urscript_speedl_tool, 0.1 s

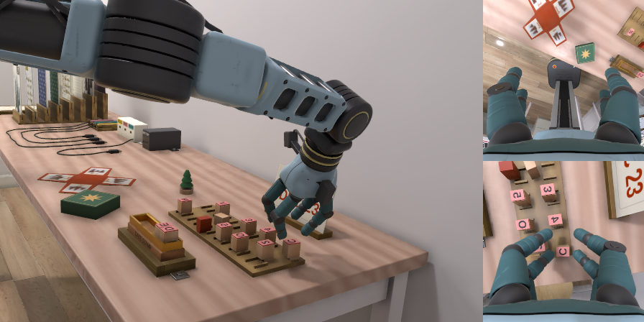R 98 281 746, -19 90 39, 90 0 44, 28, tips 19 -22 131, 19 22 131, -19 22 131, -19 -22 131. L -359 19 1000, 0 100 0, 85 0 -53, 112, tips 19 66 131, 19 -66 131, -19 -66 131, -19 66 131. Camera 348, 1 24 97, 100 -6 0

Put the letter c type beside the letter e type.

speedl(in_tool([-0.024, 0.004, 0.039, 0.00, 0.00, 0.00]), a=5) # right
rq_move(190) # right
set_thumb([0.000, 0.000, 0.000]) # right
set_index([0.000, 0.000, 0.000]) # right
set_middle([0.000, 0.000, 0.000]) # right
set_ring([0.000, 0.000, 0.000]) # right
speedl(in_tool([0.000, 0.000, 0.000, 0.00, 0.00, 0.00]), a=5) # left
rq_move(0) # left
set_thumb([0.000, 0.000, 0.000]) # left
set_index([0.000, 0.000, 0.000]) # left
set_middle([0.000, 0.000, 0.000]) # left
set_ring([0.000, 0.000, 0.000]) # left
